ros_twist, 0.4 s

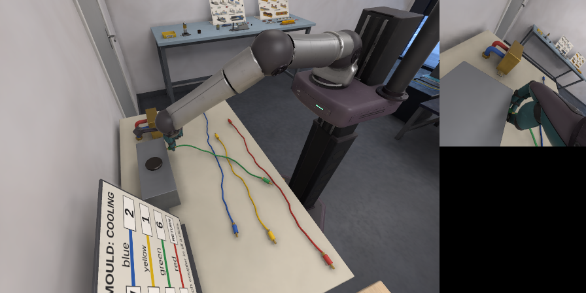R 655 -122 57, -2 0 -100, -11 -99 0, 7, tips 14 33 125, 25 56 126, 7 55 126, -10 42 56, -22 42 51. Base. Camera 673 516 648, -24 -67 -70, -94 35 -1

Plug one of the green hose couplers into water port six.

twist: {linear: {x: 0.024, y: 0.005, z: 0.003}, angular: {x: 0.00, y: -0.03, z: 0.01}}
gripper: {position: 0.000}
thumb: {thumb_x: 0.000, thumb_y: 0.000, thumb_z: 0.000}
index: {index_x: 0.000, index_y: 0.000, index_z: 0.000}
middle: {middle_x: 0.000, middle_y: 0.000, middle_z: 0.000}
ring: {ring_x: 0.000, ring_y: 0.000, ring_z: 0.000}
little: {little_x: 0.000, little_y: 0.000, little_z: 0.000}
cmd_vel: {linear: {x: -0.001, y: 0.000}, angular: {z: -0.002}}
